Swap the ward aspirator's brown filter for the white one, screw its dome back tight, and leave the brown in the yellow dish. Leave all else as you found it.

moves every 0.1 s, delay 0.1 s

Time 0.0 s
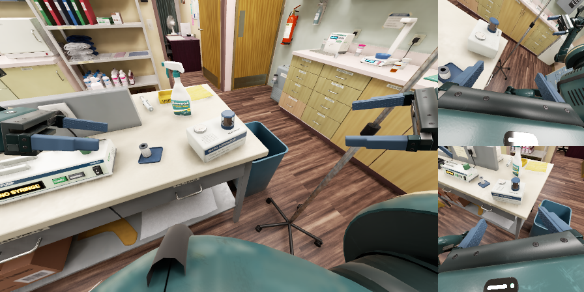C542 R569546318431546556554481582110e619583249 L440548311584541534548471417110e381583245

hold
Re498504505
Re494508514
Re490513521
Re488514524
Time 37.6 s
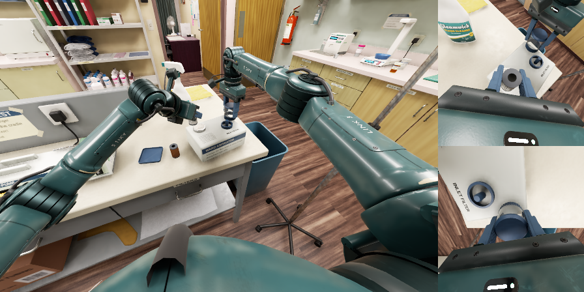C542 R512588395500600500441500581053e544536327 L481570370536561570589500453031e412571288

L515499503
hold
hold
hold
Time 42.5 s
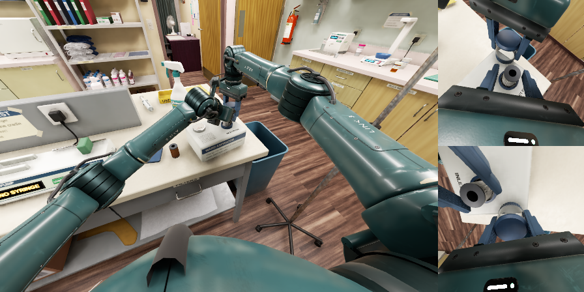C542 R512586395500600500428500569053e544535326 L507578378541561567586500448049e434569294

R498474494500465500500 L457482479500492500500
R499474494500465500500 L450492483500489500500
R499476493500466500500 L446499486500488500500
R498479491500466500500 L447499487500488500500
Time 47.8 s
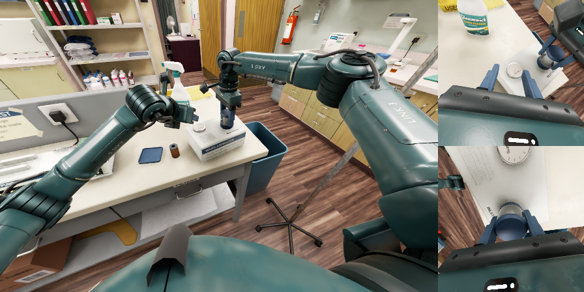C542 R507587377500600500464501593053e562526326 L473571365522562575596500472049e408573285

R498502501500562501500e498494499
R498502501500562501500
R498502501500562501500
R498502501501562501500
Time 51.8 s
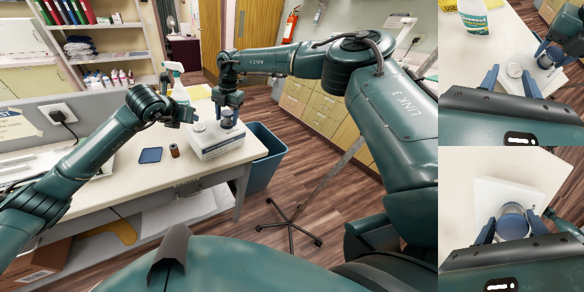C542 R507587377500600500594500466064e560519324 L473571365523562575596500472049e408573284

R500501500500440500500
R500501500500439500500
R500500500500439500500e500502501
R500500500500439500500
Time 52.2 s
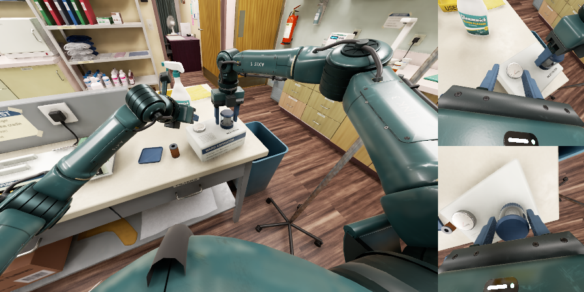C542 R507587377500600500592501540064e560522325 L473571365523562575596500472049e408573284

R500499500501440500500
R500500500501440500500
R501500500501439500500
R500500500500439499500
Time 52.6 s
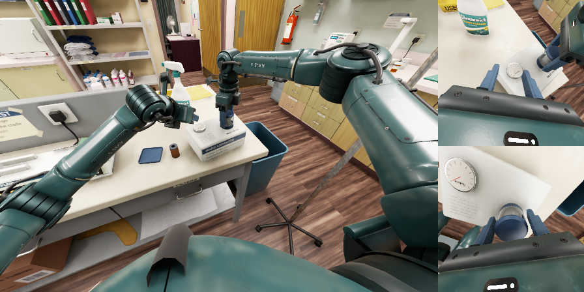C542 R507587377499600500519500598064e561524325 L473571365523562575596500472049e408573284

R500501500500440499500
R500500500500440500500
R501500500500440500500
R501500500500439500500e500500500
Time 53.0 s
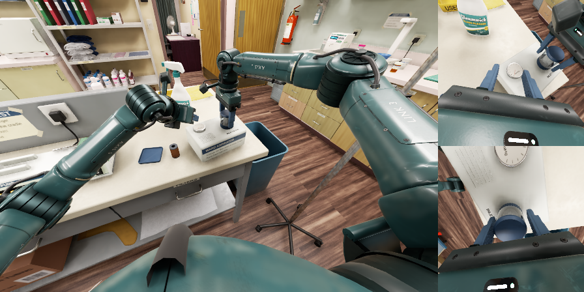C542 R507587377500600500447500585064e562526326 L473571365523562575596500472049e408573284

R499500500500439500500
R499500500500439500500
R500501500500440499500
R501500501501440500500
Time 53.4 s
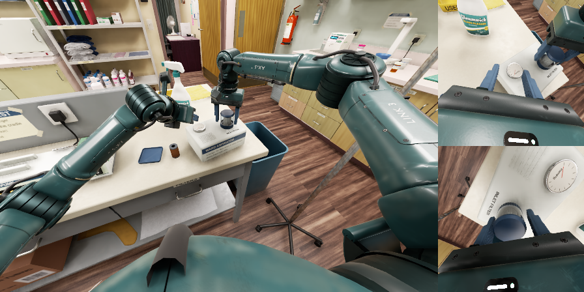C542 R507587377500600499401500514064e562526326 L473571365523562575596500472049e408573284

R500499500501444500500
R500500500500460500500
R500501500500477500500
R500501500500487500500
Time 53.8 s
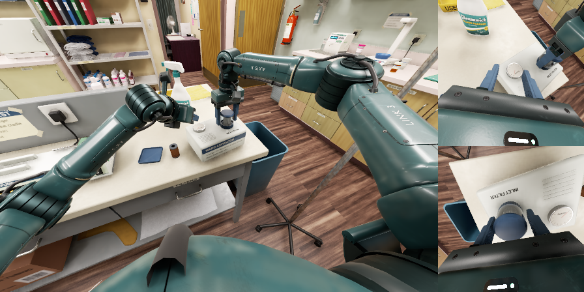C542 R507587377499600500414499449064e562528326 L473571365523562575596500472049e408573284

R500500500500489500500
R500499500500489499500
R499500499500488499500e499506501
R499500499500491500500e501525503
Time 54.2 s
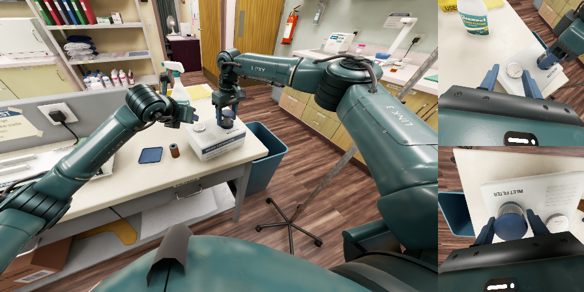C542 R507587377500600500424500435064e562529326 L473571365523562575596500472049e408573284

R501501500
R503501501500499500500e503514500
hold
hold
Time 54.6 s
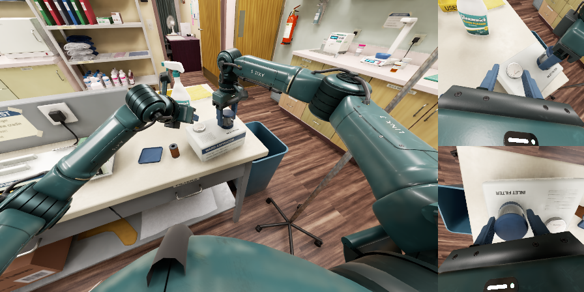C542 R507587377500600500428500430064e563535327 L473571365523562575596500472049e408573284

R500500500500500500497
R500500500500500500496
hold
R500500500500500500497
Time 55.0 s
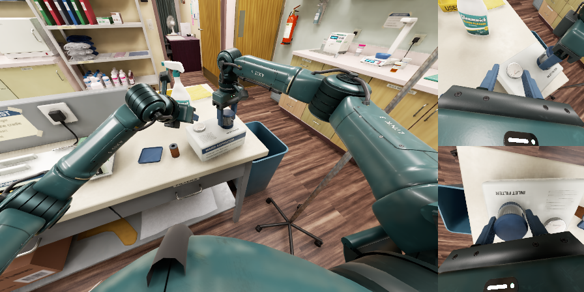C542 R507587377500600500429500430060e563536327 L473571365523562575596500472049e408573284

hold
R500500500500500500497
hold
R500500500500501500497
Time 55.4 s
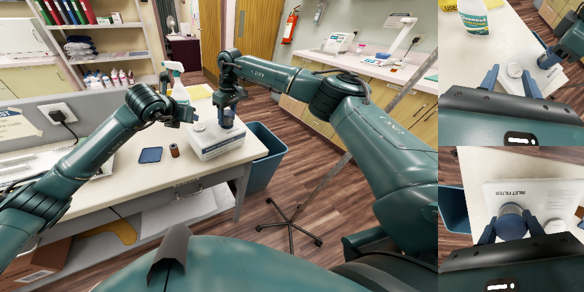C542 R507587377500600500429500430055e563536327 L473571365523562575596500472049e408573284

hold
R500500500500500500500
R500500500500501500496
R500500500500512500508
R500500500500527500500
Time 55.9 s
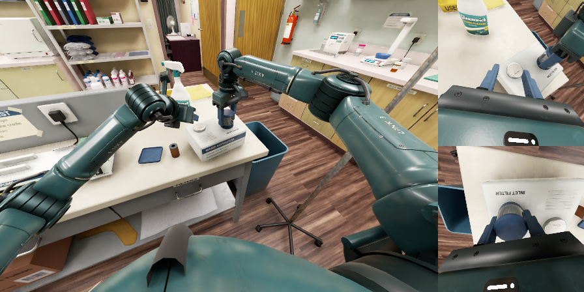C542 R507587377500600500428500431054e563536327 L473571365523562575596500472049e408573284

R500500500500542500500
R500500500500552500500
R500500500500557500500
R500500500500559500500
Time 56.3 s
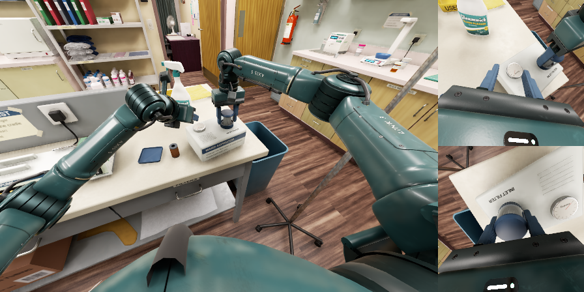C542 R507587377500600500403500478054e563536327 L473571365523562575596500472049e408573284

R500500500500559501500
R499500500500559501500
R499500500500559501500
R499500500500559501500
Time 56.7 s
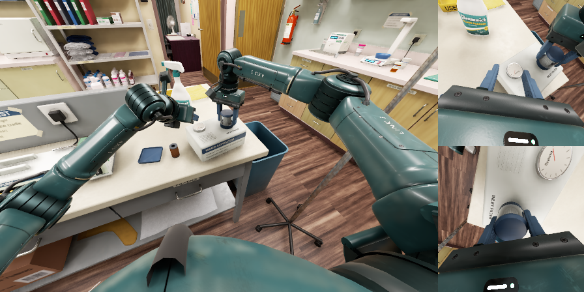C542 R507587377500600500418500558054e563536327 L473571365523562575596500472049e408573284

R499500500500559501500 L500500500
R499500501500559501500
R499500501500559501500
R499500501500559501500
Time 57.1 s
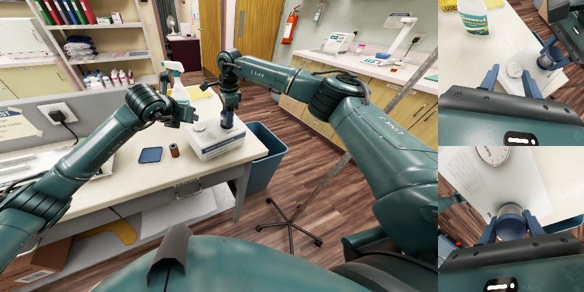C542 R507587377500600500499500600054e563536327 L473571365522562575596500472049e408573285

R499500501500559501500
R499500501501559501500
R499500501501559501500
R499500502500559501500
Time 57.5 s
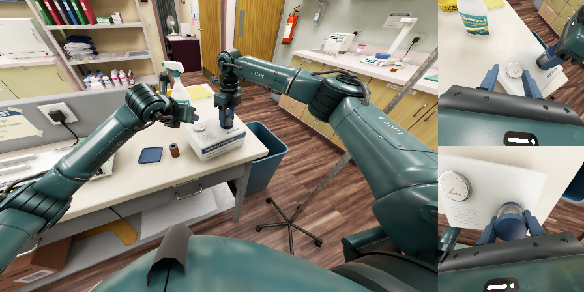C542 R507587377500600500567500574054e563536327 L473571365523562575596500472049e408573285

R499500502500559500500
R499500502500558500500
R499500502500559501500
R499500502500559500500
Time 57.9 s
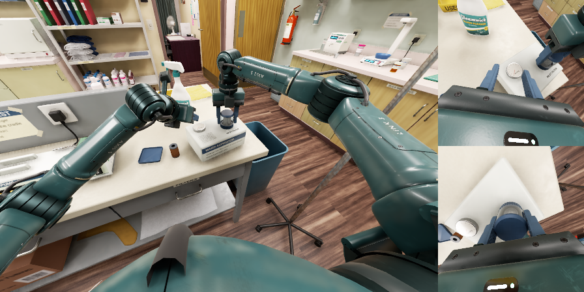C542 R507587377500600499600500500054e563537327 L473571365523562575596500472049e408573285

R500500502500559500500
R500500502500559500500e501497499
R500500502500559500500
R500500502500559500500
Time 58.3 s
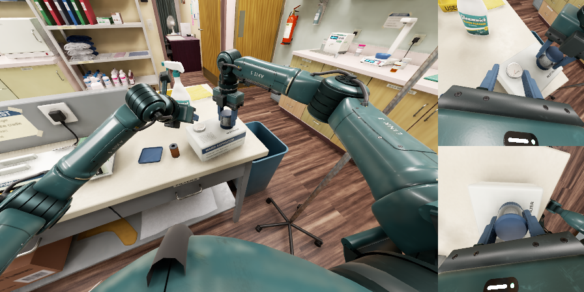C542 R507588377500600499567500426054e563537327 L473571365523562575596500472049e408573285

R500500501500559500500
R500500501500558500500
R500500501500553500500
R499500501500544500500e500497499
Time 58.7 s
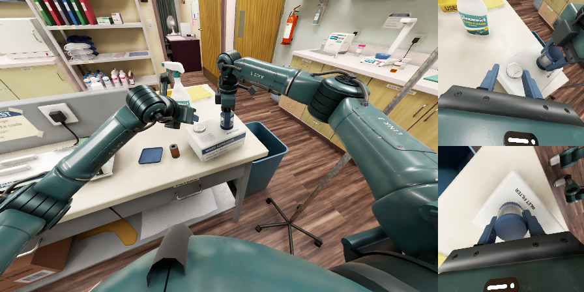C542 R507588377500600500490500401054e563537327 L473572365523562575596500472049e408573284

R493501497500527500500e495478499
R492502496500512500500e492460496
R496501499500507501500e489450492
R498500499500507501500e487460493
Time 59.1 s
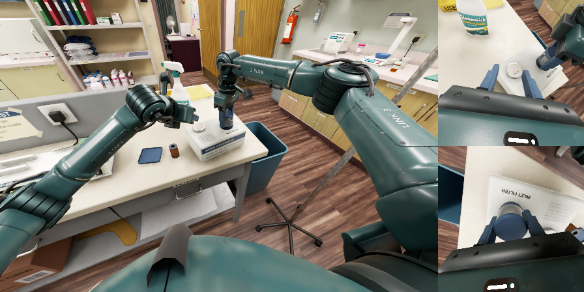C542 R506588377500600500449500414054e561528326 L473571365522562575596500472049e408573284

R498500499500507500508e488472493
R498500499500507500500e488479494
R498500498500507500500e488482494
R498500498500506500500e488484494
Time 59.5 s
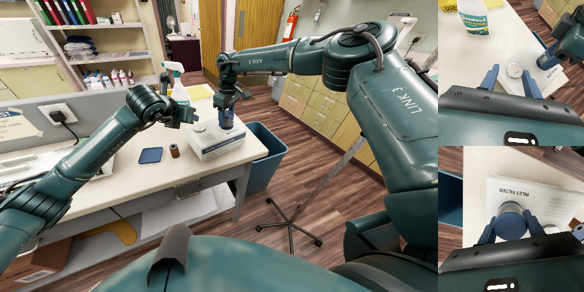C542 R507588377500600500442500419055e557515323 L473571365523562575596500472049e408573284

R499500498500506500500
hold
hold
hold
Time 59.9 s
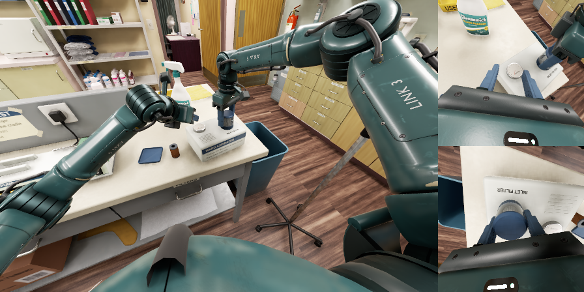C542 R507588378500600500437500423055e553511321 L473571365523562575596500472049e408573284

R500500497499501500510
hold
R500500498500501500500
R500500500
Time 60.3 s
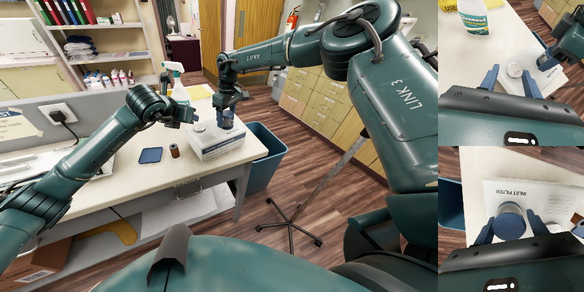C542 R507588377500600500436499423065e553511322 L473571365523562575596500472049e408573284

R500500500500491500500
R500500500500474500500
R501501500500458500500e509512505
R501501501501449500500e512516506
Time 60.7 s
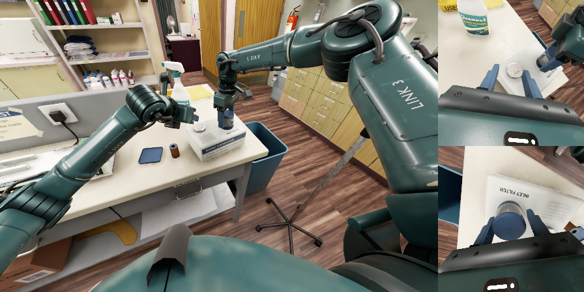C542 R507588377500600500456500410065e554511322 L473571365523562575596500472049e408573284

R501500501501449500500
R500500500501454499500
R500500500500467499500
R500500500500484500500
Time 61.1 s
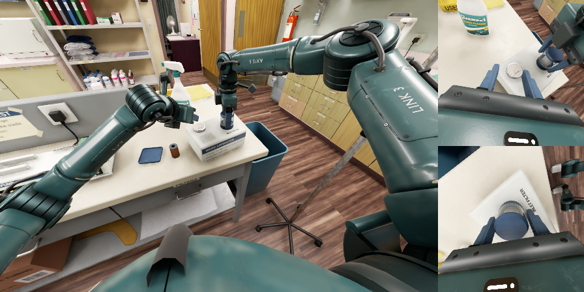C542 R507588377500600500522500403065e558516323 L473571365523562575596500472049e408573284

hold
hold
hold
R500500500500500500495
hold
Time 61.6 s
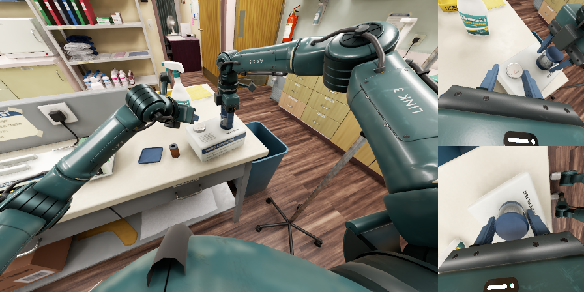C542 R507588377500600500530500405065e558517324 L473571365523562575596500472049e408573284

R500500500500500500495
hold
R500500500500501500495
hold
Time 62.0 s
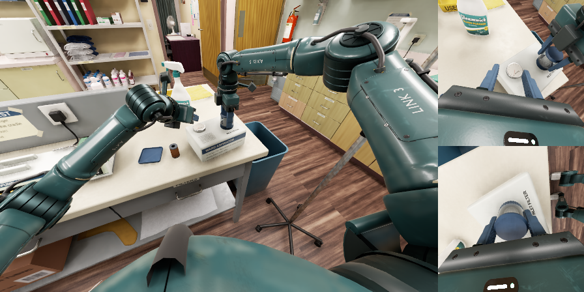C542 R507588377500600500530500405056e558517324 L473571365523562575596500472049e408573284

R500500501500500500495
hold
R499500501500506500500
R499500501500516500500
R499500501500519500500
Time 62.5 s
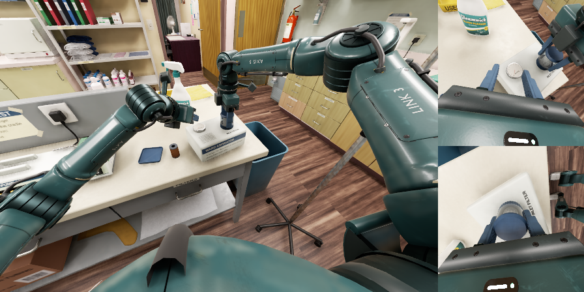C542 R507588377500600500529500404054e558517324 L473571365523562575596500472049e408573284

R500500502501514500500
hold
hold
hold
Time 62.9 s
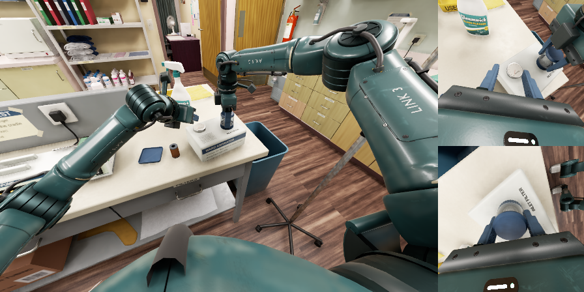C542 R506588377500600500516500401054e557516324 L473571365523562575596500472049e408573284

R502500501500505500500
R502500501500507500500
R502500501500509500500
R501500501
